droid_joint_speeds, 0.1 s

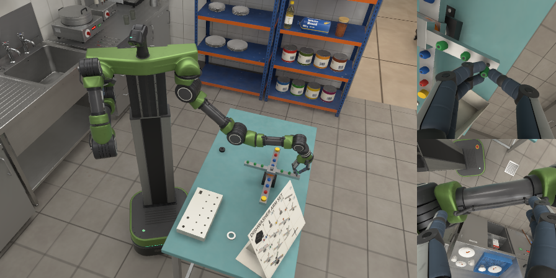R joints -4 81 129 -3 110 2, 253 -200 1519, 0 0 -100, 100 0 0, 126, tips 0 -75 146, 12 74 147, -12 74 147. L joints 64 44 58 -9 -70 -163, 369 833 1004, -2 -12 -99, 17 98 -12, 3, tips 0 10 143, 12 -10 146, -12 -10 146. Torso joints 704. Base. Camera 1565 55 2451, -72 14 -68, 16 99 3

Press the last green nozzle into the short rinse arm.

[-0.01, 0.00, 0.00, -0.01, 0.00, 0.01, 0.00, 0.000, 0.000, 0.000, 0.000, 0.000, 0.000, 0.000, 0.000, 0.000, 0.00, 0.00, -0.01, 0.00, 0.01, 0.00, 1.00, 0.000, 0.000, 0.000, 0.000, 0.000, 0.000, 0.000, 0.000, 0.000, 0.000, 0.000, 0.000, 0.00]
